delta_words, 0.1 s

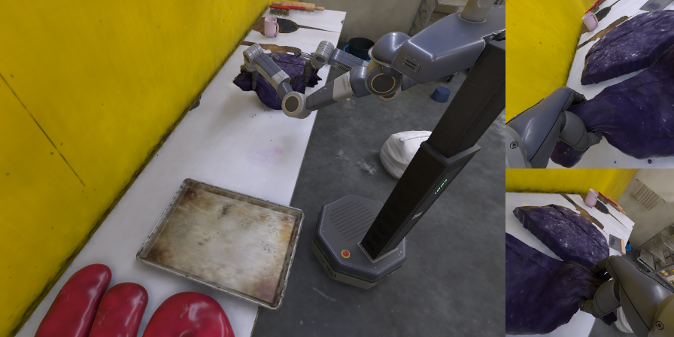R 256 766 1233, -13 99 3, 8 -2 100, 42, tips 16 18 124, 20 77 125, 4 74 126, -13 74 121, -27 73 109. L -5 768 1210, -1 100 1, 16 1 -99, 35, tips 16 -16 124, 20 -68 126, 3 -64 126, -13 -69 121, -27 -81 109. Camera 872, 0 76 65, 100 1 0

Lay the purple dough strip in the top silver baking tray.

R right 2 up 6 near 2 tipleft 1 close 17t503537488i501479495m500485496r501495499l500495500 L right 1 up 5 near 1 tipright 1 close 16t503462489i499522493m501515494r500504499l500502500
